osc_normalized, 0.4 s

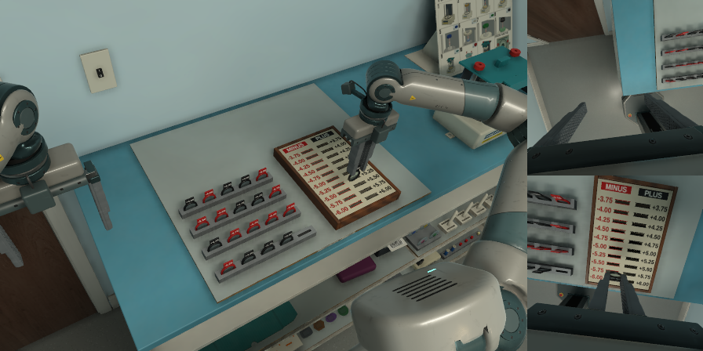R 510 -353 140, 0 1 -100, -1 -100 -1, 23. L 501 318 327, 0 0 -100, 0 -100 0, 128. Base. Camera 21 271 917, 55 -38 -74, -52 -85 5

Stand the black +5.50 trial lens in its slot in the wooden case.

[0.038, -0.179, -0.044, 0.000, 0.000, 0.000, 1.00, 0.000, 0.000, 0.000, 0.000, 0.000, 0.000, -1.00, 0.000, 0.000, 0.000]
